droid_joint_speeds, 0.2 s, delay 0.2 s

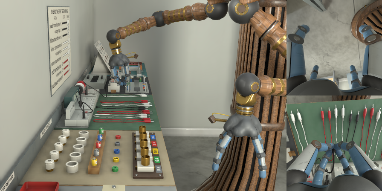R joints 53 82 -105 101 89 -85 6, 607 -285 135, -22 2 -98, 72 68 -15, 8, tips 0 -14 175, 11 0 175, 2 14 176, -16 -2 176. L joints -25 -54 67 130 48 -97 96, 158 597 51, 0 0 -100, 45 -89 0, 195, tips 0 110 179, 110 0 179, 0 -110 179, -110 0 179. Torso joints 458. Base. Camera 550 1700 576, -3 -97 -25, -100 3 3

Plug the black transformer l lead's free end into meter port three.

[-0.29, 0.02, 0.01, 0.16, -0.65, 0.28, 0.49, 1.00, 0.000, 0.000, 0.000, 0.000, 0.000, 0.000, 0.000, 0.000, 0.000, 0.000, 0.000, 0.000, 0.00, 0.00, 0.00, 0.00, 0.00, 0.00, 0.00, 0.00, 0.000, 0.000, 0.000, 0.000, 0.000, 0.000, 0.000, 0.000, 0.000, 0.000, 0.000, 0.000, -0.001, 0.000, 0.000, 0.00]
